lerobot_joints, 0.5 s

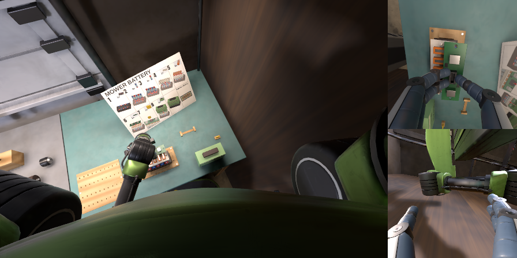R joints 0 -60 99 2 109 0, -1 -227 1275, -13 -2 99, -99 3 -13, 126, tips 0 -75 146, 12 74 147, -12 74 147. L joints -22 -31 127 -24 -66 -138, 313 166 990, -3 -1 -100, 96 27 -3, 9, tips 0 14 145, 12 -12 146, -12 -12 146. Torso joints 814. Base. Head -7 68. Camera 86 -7 1794, 37 -4 -93, -12 -99 0
{"right_j1.pos": 0.0, "right_j2.pos": -60.0, "right_j3.pos": 98.6, "right_j4.pos": 1.9, "right_j5.pos": 108.9, "right_j6.pos": 0.2, "right_grip.pos": 100, "right_thumb_x.pos": 0.0, "right_thumb_y.pos": -74.9, "right_thumb_z.pos": 145.6, "right_index_x.pos": 11.5, "right_index_y.pos": 73.7, "right_index_z.pos": 146.7, "right_middle_x.pos": -11.5, "right_middle_y.pos": 73.7, "right_middle_z.pos": 146.7, "left_j1.pos": -22.5, "left_j2.pos": -30.6, "left_j3.pos": 127.1, "left_j4.pos": -24.4, "left_j5.pos": -66.5, "left_j6.pos": -138.1, "left_grip.pos": 7, "left_thumb_x.pos": 0.0, "left_thumb_y.pos": 13.5, "left_thumb_z.pos": 144.7, "left_index_x.pos": 11.5, "left_index_y.pos": -12.2, "left_index_z.pos": 146.3, "left_middle_x.pos": -11.5, "left_middle_y.pos": -12.2, "left_middle_z.pos": 146.2, "t1.pos": 813.6, "forward.pos": 0.0, "left.pos": 0.0, "turn_left.pos": 0.0, "pan.pos": -6.9, "tilt.pos": 68.2}

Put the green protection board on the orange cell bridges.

{"right_j1.pos": 0.1, "right_j2.pos": -60.0, "right_j3.pos": 98.6, "right_j4.pos": 1.8, "right_j5.pos": 108.9, "right_j6.pos": 0.2, "right_grip.pos": 100, "right_thumb_x.pos": 0.0, "right_thumb_y.pos": -74.8, "right_thumb_z.pos": 145.6, "right_index_x.pos": 11.5, "right_index_y.pos": 73.6, "right_index_z.pos": 146.8, "right_middle_x.pos": -11.5, "right_middle_y.pos": 73.6, "right_middle_z.pos": 146.8, "left_j1.pos": -25.7, "left_j2.pos": -32.7, "left_j3.pos": 128.1, "left_j4.pos": -26.6, "left_j5.pos": -66.3, "left_j6.pos": -134.8, "left_grip.pos": 0, "left_thumb_x.pos": 0.0, "left_thumb_y.pos": 0.1, "left_thumb_z.pos": 139.4, "left_index_x.pos": 11.5, "left_index_y.pos": -0.4, "left_index_z.pos": 141.3, "left_middle_x.pos": -11.5, "left_middle_y.pos": -0.5, "left_middle_z.pos": 141.1, "t1.pos": 813.6, "forward.pos": 0.0, "left.pos": 0.1, "turn_left.pos": 0.0, "pan.pos": -7.0, "tilt.pos": 68.2}
